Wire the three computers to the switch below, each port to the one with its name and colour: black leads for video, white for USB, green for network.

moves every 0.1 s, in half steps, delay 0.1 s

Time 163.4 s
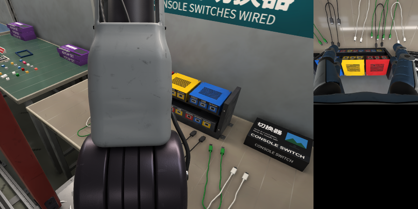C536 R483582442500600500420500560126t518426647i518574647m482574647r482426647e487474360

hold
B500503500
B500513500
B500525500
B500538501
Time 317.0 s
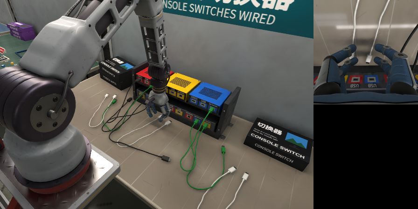C536 R503656445500600500419500558042t519471647i518529647m482529646r482471647e483506414

R508516513
hold
R500500500
hold
hold
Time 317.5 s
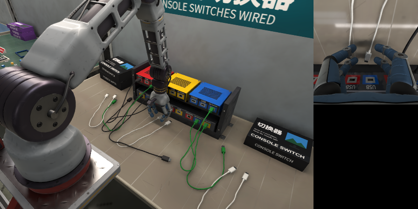C536 R504659448500600500418500558042t519471647i518529647m482529646r482471647e484509416

R501512498500498500500
R503524499500496500500
R503528499500496500500
R502524501
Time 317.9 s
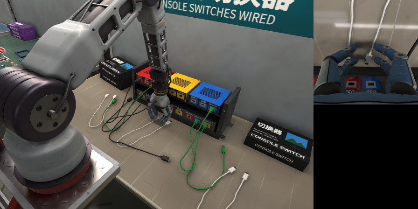C536 R505662448500600500417500556042t519471647i518529647m482529646r482471647e485512416

R500516500500498500500
hold
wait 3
R500504500t500503500i500497500m500497500r500503500
Rt500505500i500496500m500496500r500504500
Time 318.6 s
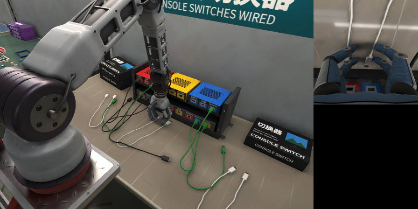C536 R505664448500600500417500555042t519471647i518529646m482529646r482471646e486514417

Rm500496500
Rt500505500i500496500m500496500r500504500
Rt500505500i500496500m500496500r500504500
Rt500505500i500496500m500496500r500504500
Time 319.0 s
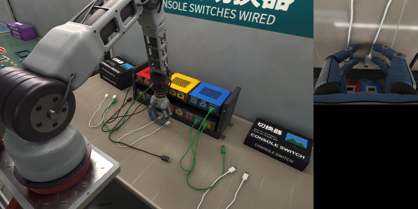C536 R505664448500600500417500555035t519475647i518526646m482524646r482475646e486514417

Rt500505499i500496500m500496500r500504500
Rt500506499i500496500m500496500r500504500
Rt500505500i500496500m500496500r500504500
Rt500504500i500496500m500496500r500504500
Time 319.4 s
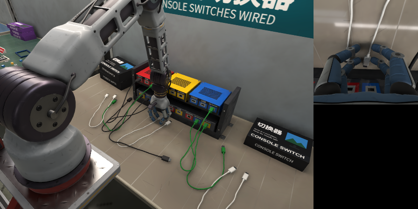C536 R505664448500600500417500555026t519480646i518522646m482520646r482479646e486514417

Rt500504500i500496500m500496500r500504500
Rt500504500i500496500m500496500r500504500
Rt500504500i500496500m500496500r500504500
Rt500504500i500496500m500496500r500504500
